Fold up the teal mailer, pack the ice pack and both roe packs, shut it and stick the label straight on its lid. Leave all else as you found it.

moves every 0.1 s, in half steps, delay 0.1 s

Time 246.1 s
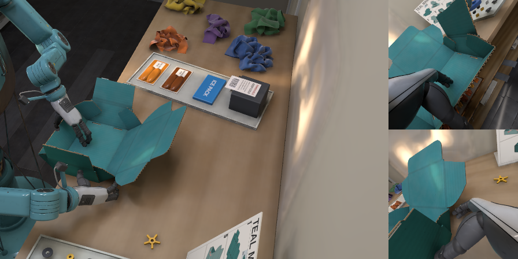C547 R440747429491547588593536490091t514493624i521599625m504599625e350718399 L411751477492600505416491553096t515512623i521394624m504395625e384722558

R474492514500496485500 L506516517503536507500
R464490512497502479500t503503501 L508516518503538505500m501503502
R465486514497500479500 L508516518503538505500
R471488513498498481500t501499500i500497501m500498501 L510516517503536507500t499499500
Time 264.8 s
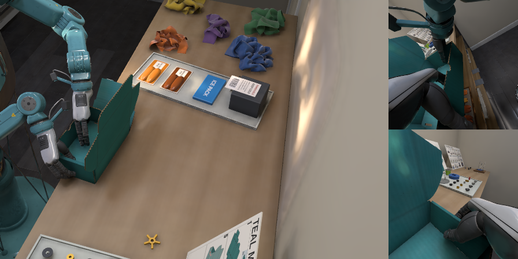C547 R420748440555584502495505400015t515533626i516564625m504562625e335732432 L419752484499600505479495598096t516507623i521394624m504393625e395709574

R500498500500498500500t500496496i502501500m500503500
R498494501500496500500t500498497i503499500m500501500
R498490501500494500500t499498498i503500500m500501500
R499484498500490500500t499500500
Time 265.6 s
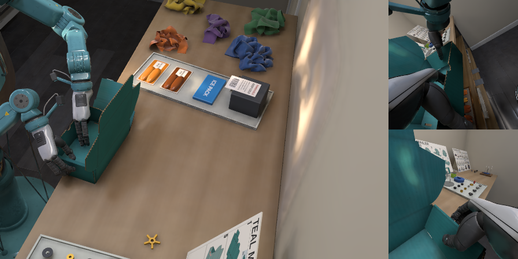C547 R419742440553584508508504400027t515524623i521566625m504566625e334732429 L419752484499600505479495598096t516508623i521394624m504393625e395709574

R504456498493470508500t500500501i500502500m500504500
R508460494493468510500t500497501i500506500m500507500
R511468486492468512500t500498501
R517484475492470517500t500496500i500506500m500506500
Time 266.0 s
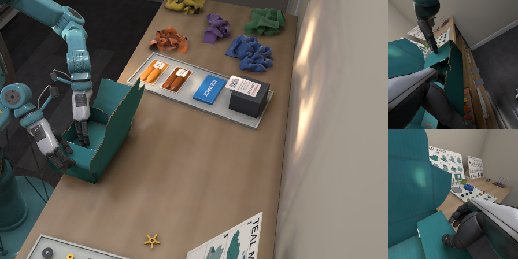C547 R420733439544588515532500405033t515523624i521570625m504570625e339730421 L419752484499600505479495598096t516508623i521394624m504393625e395709574

R522498468493474519500 Lm500506502
R518512476495484513500t500497500
R508520488t500498500
R502528495
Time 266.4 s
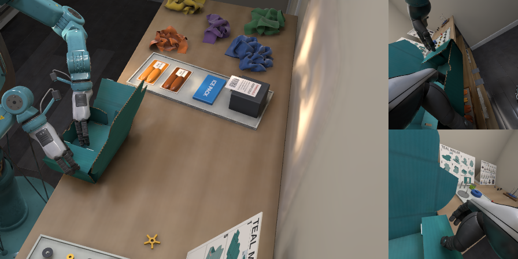C547 R423733434534592517544500410042t517517624i521574625m504574625e342728416 L419752484499600505479495598096t516508623i521394624m504393625e395709574

R504534498498500501500t498502500
R504534498t495504500
hold
Rt490509500 Lm500507502
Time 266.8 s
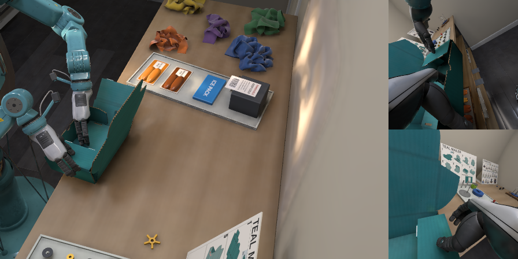C547 R423734434535592519545502411047t522512624i521574625m504574625e341728416 L419752484500600505479495598096t516508623i521394624m504393625e395709574

Rt489511500
Rt488513499 Lm501508502
Rt487514499
R500526496493502503500t486515498
Rt484517498
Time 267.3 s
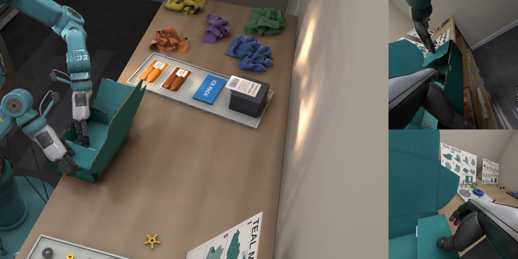C547 R423734435535592520545502411046t522513625i521574625m504574625e341728416 L419752484500600505479495598096t516508623i521394624m504393625e395709574

Rt484517497
Rt484517497
Rt485516496 Lm501509502
Rt487514497
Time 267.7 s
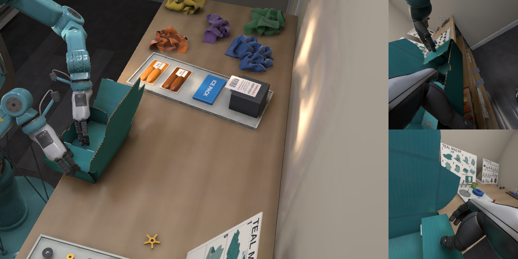C547 R423734435534592520545502411039t516520624i521574625m504574625e341728416 L419752484500600505479495598096t516508623i521394624m504393625e395709573

Rt487513497
hold
Lm501510502
hold
Rt487512497
hold
hold
Lm501511502
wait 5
Rt486511497
Lm501512502
hold
hold
hold
Lm501512501
hold
hold
hold
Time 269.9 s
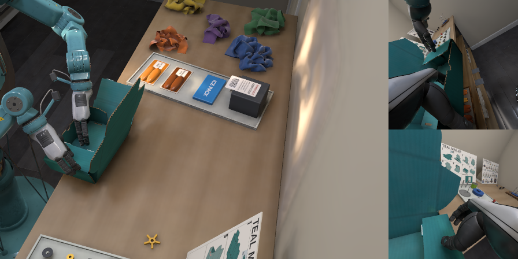C547 R423734435534592520545502411039t515520624i521574625m504574625e342728416 L419752484499600505479495598096t516508623i521394624m504395625e395709573

Lt499500500m501510502
hold
Lm500509502
Rt487510497
Lm500508503
hold
hold
Rt487510498 Lm500507502
hold
Rt488510498 Lm500506501
hold
Lm500505501
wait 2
Rt489509498 Lm500505502
Lm500504502
hold
R501532493
Lm500503501
Rt490509498
hold
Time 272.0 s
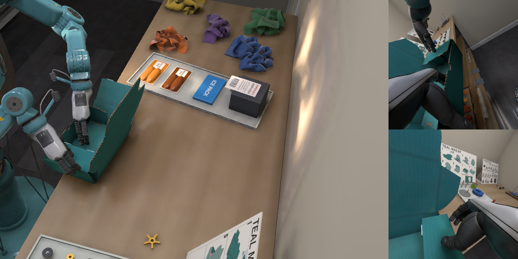C547 R423734435534592519545502411039t515520624i521574625m504574625e342728416 L419752484499600505479495598096t516508623i521394624m504395625e395709574

hold
Lm500503501
Lm500502501
hold
Rt491508498
hold
hold
hold
Rt491508499 Lm500501501
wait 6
Lt500500499m500501501
hold
Lm500500501
hold
Rt491508499
hold
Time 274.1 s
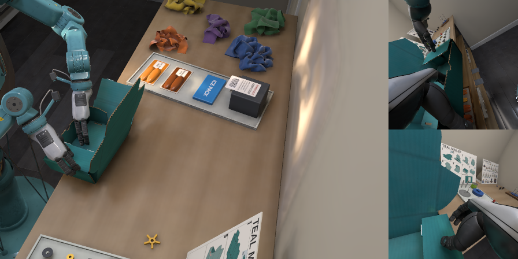C547 R423734435534592519545502411040t516519625i521574625m504574625e342728416 L419752484499600505479495598096t516507622i521394624m504394625e395709574

Rt492508499
hold
hold
hold
Lm501499501
hold
hold
hold
hold
Lm500499501
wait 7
Lm499499501
hold
hold
Rt492509498
hold
hold
R506520493t492504499i500504500m500504500
R509510491t491497499i500510500m500510500e506496493
R508496483t492494499i500510500e509494487 Lt499500501m500498501
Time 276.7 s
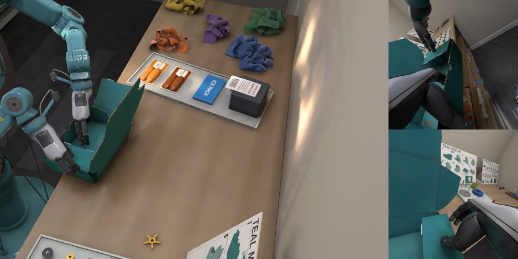C547 R423734435534592519545502411040t516519624i521574625m504575625e342728416 L419752485499600505479495598096t516507622i521394624m504394625e395709574

R502482475t493495499
R493472466499498494500t497494500
R489468457504496489500t502495501
R485478449509492485500t506496501
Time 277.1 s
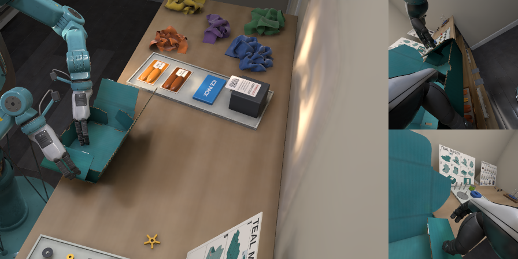C547 R422729429535592518545500411057t508512623i521584625m504584625e341727411 L419752484499600505479495598096t516508623i521394624m505394626e395709574

R485486449509490482500t506498501 Lm499497500
R489492467507494486500t505499500
Lm499496500
hold
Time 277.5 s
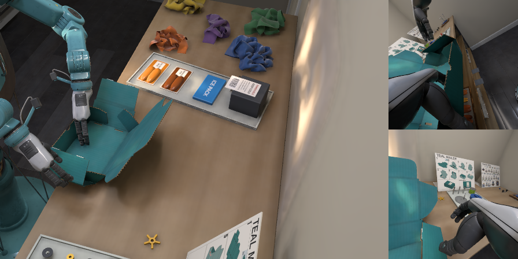C547 R420726421543587525550500413060t514509624i521584625m504584625e333727405 L419752484499600505479495598096t516508623i521394624m504395626e395709574

hold
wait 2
Lm499496500
R504502498
hold
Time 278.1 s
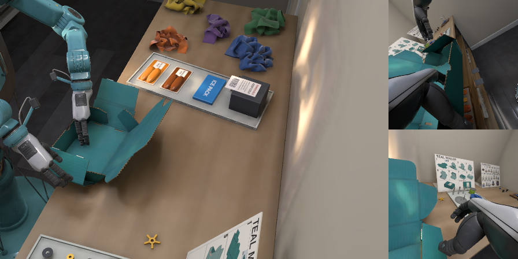C547 R420726421544587525550500413060t515509624i521584625m504584625e333727405 L419752484499600505479495598096t516508623i521394624m504394625e395709574

R503502497
Lm499495500
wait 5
Lt500500499m498495500
hold
hold
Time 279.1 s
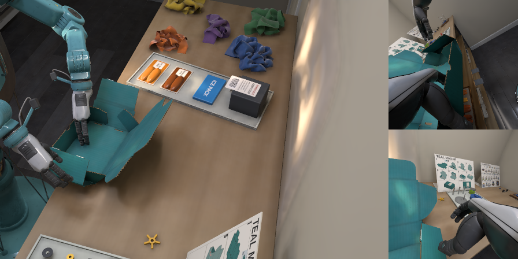C547 R420726421544587525550500413060t515509624i521584625m504584625e333727405 L419752484499600505479495598096t516507623i521394624m504394625e395709574

hold
hold
Lm499494500
hold
hold
hold
hold
hold
hold
hold
hold
hold
Lm499493500
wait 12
Lm499492500
hold
hold
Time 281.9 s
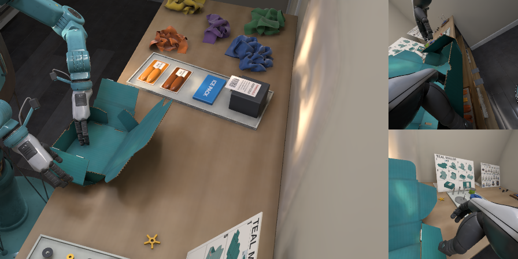C547 R420726421544587525550500413060t515509624i521584625m504584625e333727405 L419752485499600505479495598096t516507622i521394624m504393626e395709574

hold
R502502499 Lm499497499
Lm499500500
Lm500502500
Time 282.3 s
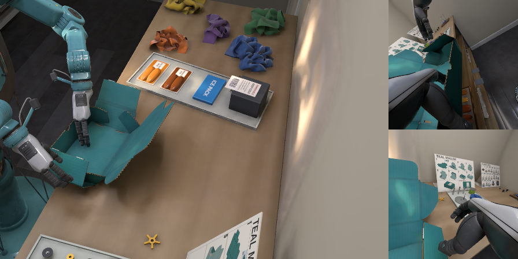C547 R420726421544587525550500413060t515509624i521584625m504584625e333727405 L419752484499600505479495598096t516507622i521394624m503387625e395709574

Lm500503501
Lm500504501
Lt500500501m501505502
Lm501507502
Lm501508502
Lm501509503
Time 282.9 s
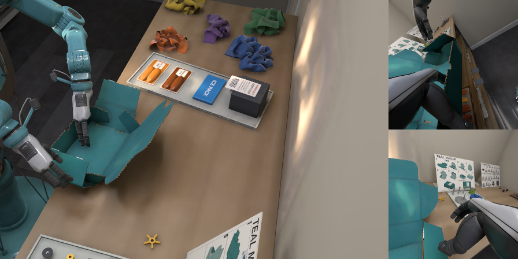C547 R420726421544587525550500413060t515509624i521584625m504584625e333727405 L419752484499600506479494598096t516509623i521394624m503388624e395709574

Lm501510503
Lt499499500m501511503
Lm501512503
Lm501513503
Lm501514503
Lt499499500m501514503
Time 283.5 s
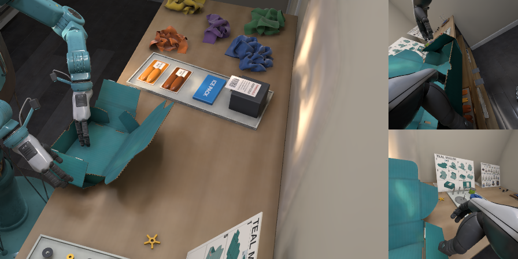C547 R420726421544587525550500413060t515509624i521584625m504584625e333727405 L419752484499600505479495598096t516508623i521394624m504389624e395709574

Lm501515503
Lm501516503
Lm501516503
R503500501500498500500 L496514506m501516502 B501501498
R503500503500496500500 L493514508509498505500m501516502 B502504494
R503502503500496500500 L489514510509496505500m501516502 B503507490
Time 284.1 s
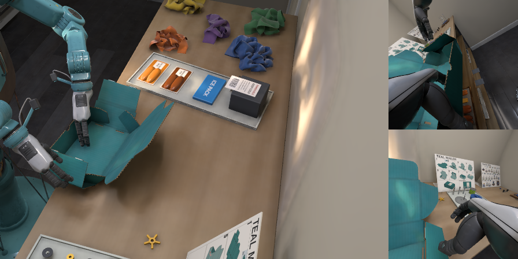C547 R420726420544586525550500413060t515509624i521584625m504584625e333727405 L419752484499600505479495598096t516508623i521394624m504393625e396710574

R503502505500494500500 L486514513509494505500 B504510486
R503500505500492500500 L484514512508494503500t499499500 B505511483
R503500503500492500500 L484514512508494503500 B506512482
R503500503500494500500 L484514512509494505500 B505511483
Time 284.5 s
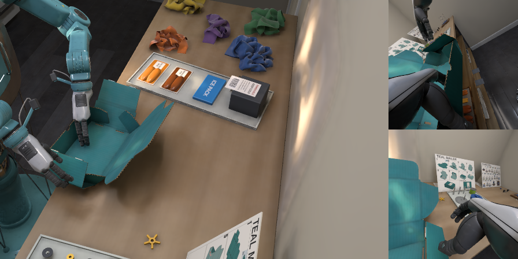C547 R420726421544586525550500414060t515509624i521584625m504584625e331727407 L419752484500600505479495598096t516508623i521394624m504396625e400710575

R503502505500494500500 L485514511509494505500m501511502 B504510485
L489516510 B504508489
R501500502500498500500 L491516509509498505500m500510502 B503505493
Lm500509502
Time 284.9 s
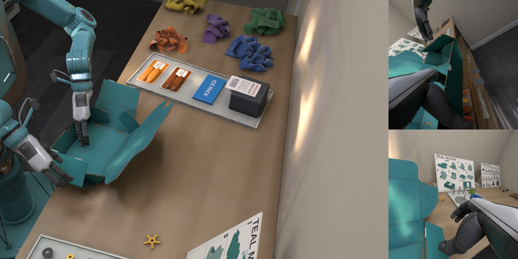C547 R420726421544586525550500413060t515509624i521584625m504584625e330727409 L419752484500600505480495598096t516508623i521394624m505397625e405711576

Lm500508502
Lm500507502
hold
Lm501506502
L499516507
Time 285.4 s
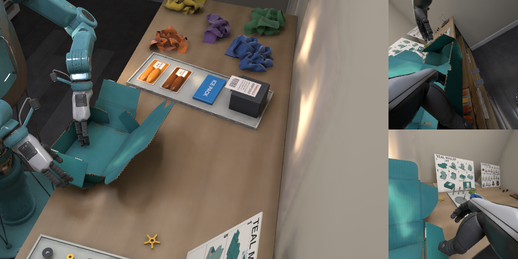C547 R420726421544586525550500413060t515509624i521584625m504584625e330727410 L419752484499600505480495598096t515508623i521394624m504396626e405711576

Lm500505502
hold
Lm500504502
L499516507
L502500499500500500500m500503501
Lt500500501
Lm500501500
Lt501500500m500498500
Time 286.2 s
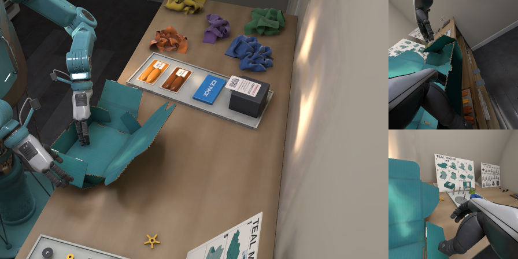C547 R420726421544586525550500413060t515509624i521584625m504584625e330727410 L419752484500600504479496598096t515508623i521394624m504398627e405712576

Lm500497500
Lm500497499
Lm500497499
Lm500497499
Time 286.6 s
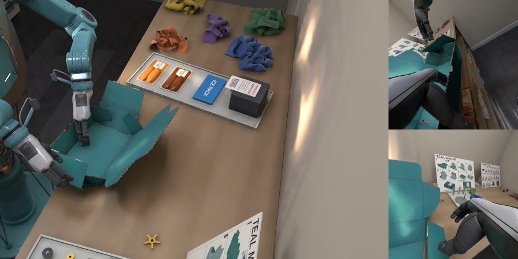C547 R420726421544586525550500413060t515509624i521584625m504584625e330727410 L419752484500600504480496598096t516508623i521394624m504396626e405711576

hold
Lt499500500
Lt499502500
Lt499504500
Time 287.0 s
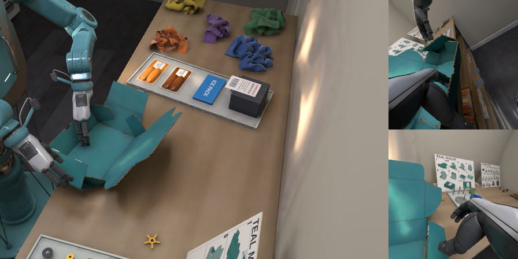C547 R420726421544586525550500413060t515509624i521584625m504584625e330727410 L419752484499600505480495598096t516508623i521394624m504393625e405711576

hold
hold
hold
hold
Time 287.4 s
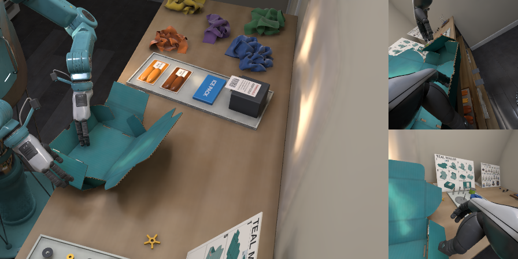C547 R420726421544586525550500413060t515509624i521584625m504584625e330727410 L419752484499600505480495598096t515512623i521394624m504393625e405711576

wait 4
Lt500499500
hold
Lt500499500
Lt500501500
hold
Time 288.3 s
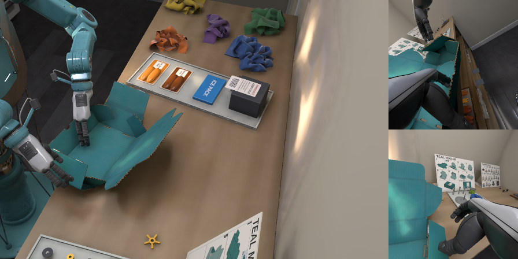C547 R420726421544586525550500413060t515509624i521584625m504584625e330727410 L419752484499600505480495598096t515512623i521394624m504393625e405711576

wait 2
L500500500500498500500
L499492498503484501500
R498496501t500498500i500502500m500503500 L497482495503470503500
R494478507496492506500i500503500 L496472495502462504500
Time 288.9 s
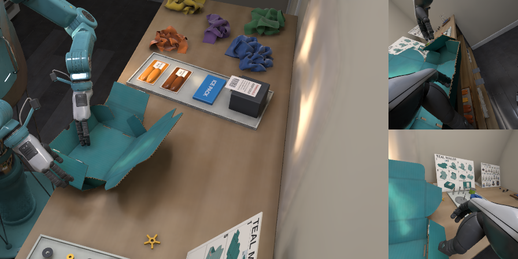C547 R420726421544586525550500413060t515509624i521584625m504584625e330727410 L419751484498600506472494596096t515512623i521394624m504393625e405713574

R491460513492484512500i500502500 L497462497500462504500
R490456520489480514500t500496500i500504500m500504500 L501444506493466508500
R488460527489480514500t500498500i500502500m500502500 L503428516485470511500i500501500m500501500
R490470535491478513500t500494500i500505500m500505500 L504424531479474516500
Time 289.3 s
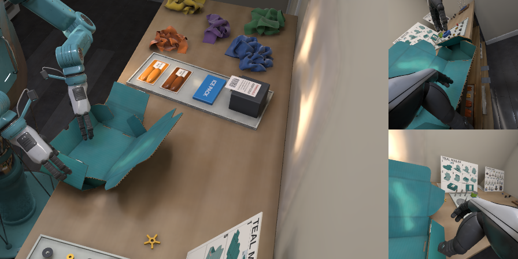C547 R418718424534591524559499419067t515506624i521588625m504588625e339723407 L419741484492600501449495586096t515512623i521394624m504393625e404713574

R492482544492476512500t500498500i500501500m500502500 L502430547476478520500t500497501i500502501m500503500
R494496554492474512500t500494500i500506500m500506500 L499456569475484523500
R494504562492472512500t500498500i500502500m500502500e531490505 L496480586475488527500t500496501i500504501
R495508566492472510500t500493500i500507500m500506500e533478485 L494494596476490529500m500503500
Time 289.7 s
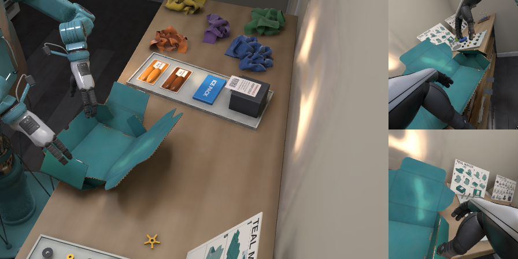C547 R416716434522595523573500431076t515502624i521593625m504593625e347721409 L418729495479596482437500577096t515510624i521396625m504396625e398708593

R495510566492472510500t500498500i500502500m500502500e537466474 L494500597476492529500t500496501i500504501
R494512562492472510500t500493500i500506500m500507500e538464478 L497510594475490527500t500496501m500501500
R494512562492472512500t500498500i500502500m500502500e540470490 L504522589474486525500t500491502i500505501m500502500
R494510562492472512500t500493499i500506499m500507500e540474501 L511540576473482522500t500499500i499500500m500501500
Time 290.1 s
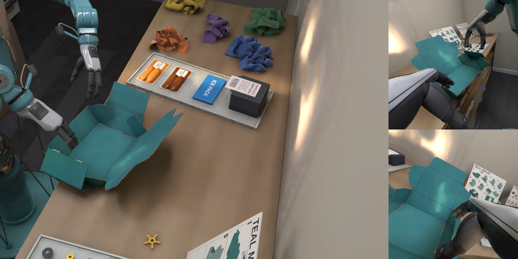C547 R414718448510598520585502447087t515496624i521598626m504598625e355714405 L416729514462585463431501572091t516506625i521400626m504398625e384690616

R496512563492472510500t500498500i500502500m500503500e539480513 L520558563473478517500t500495501i500502500m500502500
R496520563492472510500t500494499i500505499m500507500e532490522 L525570559474476516500t500492501i500505501m500504500
R497532561492474512500t500499500i500501500m500501500 L523570553475476514500t499503499i500499499m500501500
R499560551491482513500t500496499i500504499m500504500 L511544534484484508500i500497499
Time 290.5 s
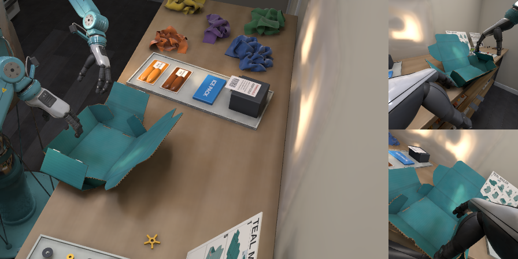C547 R413721459500599515593506463096t515491624i521602625m504602625e361712407 L420739525459572444422504562083t516500626i521404626m504400625e376687621

R502586537490490511500 L501518513m500499500
R504598522492498510500 L500502500
R504594514493502508500
R504578509495502504500
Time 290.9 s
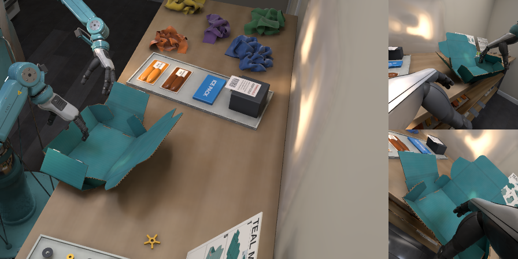C547 R413737467489599507595512470096t515488623i522606624m504606625e360715413 L422745530461567436417505556090t515505624i521401625m504401625e370693620

R504560505496500502500e487508501
R504544500
R505532497500500500500
R502518499
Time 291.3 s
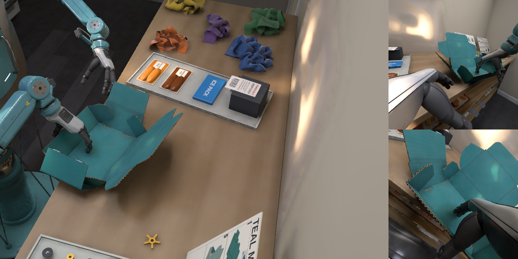C547 R414751468487599504594513469096t515487623i522606624m503605625e357717414 L422744530461567436417505556090t515505624i521401625m504401625e370692620

hold
Rt501501500m501502501
Rm501503501
hold
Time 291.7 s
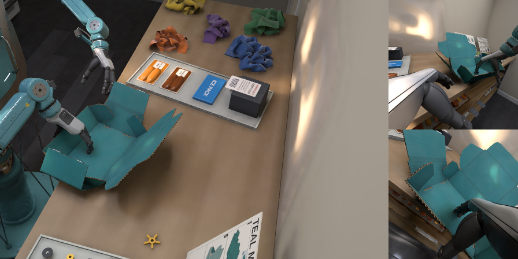C547 R414751468489599503594511469096t515488623i522606624m503604625e357718414 L421744530461567436417505556090t515505624i521401625m504401625e370692620

Rm502504501
hold
Rm502505501 L504500498
hold
Rm502506501
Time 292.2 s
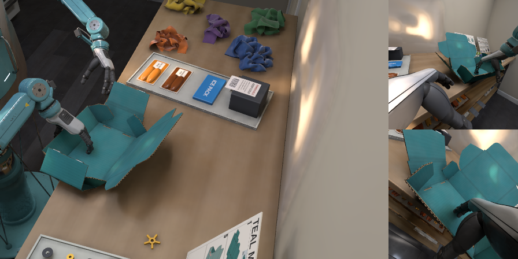C547 R414751468490599503594511469096t515488623i522606624m504604625e357718414 L422744529461567436417505556090t515505624i521401625m504401625e370693620

hold
Rm502507500
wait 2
Rm502508500
hold
Rm502508499
Rm502509499 L502500499e486520493
Le468546479
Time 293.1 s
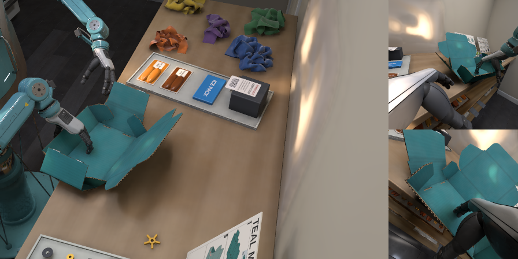C547 R414751468490599503594510469096t515488623i522606624m504605626e357718414 L422744529461567437417505556090t515506624i521401625m504401625e370693620

Le457560469
Rm502509499 Le457564460
Le458568451
Rm502510499 Le462568442
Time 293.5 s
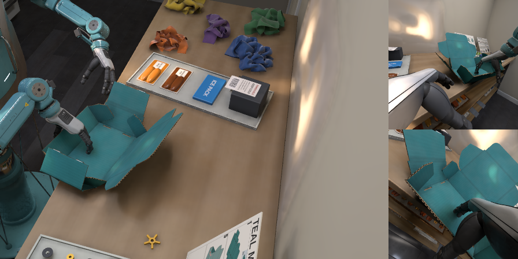C547 R414751468490599503594511469096t515488623i522606624m504605626e357718414 L421744529461567436417506556090t515506624i521401625m504401625e362704614

Le466564436
Le473562431
Le478558424
R499514498 Le485554419
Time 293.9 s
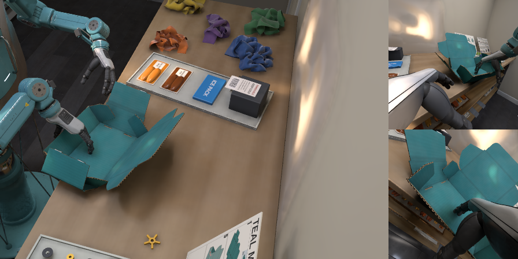C547 R414751468490599503594511469096t515488623i522606624m505611625e357718414 L422744529461567436417506556090t515506624i521401625m504401625e355718601

Rm500502500 L502500499e490548416
Rm500499500 Le496542411
Rm499497501 Le504536412
Rm499495501 Le505522440
